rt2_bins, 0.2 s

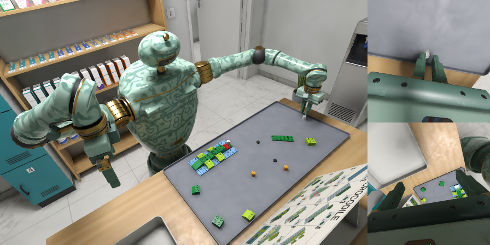R 440 -364 1152, -1 -1 -100, -96 29 0, 110. L 522 559 857, -1 -2 -100, -100 8 1, 14. Base. Camera 855 -390 1542, -66 42 -62, 61 78 -13

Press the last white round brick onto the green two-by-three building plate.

0 128 128 128 128 128 128 0 130 134 125 128 128 128 222 128 128 128
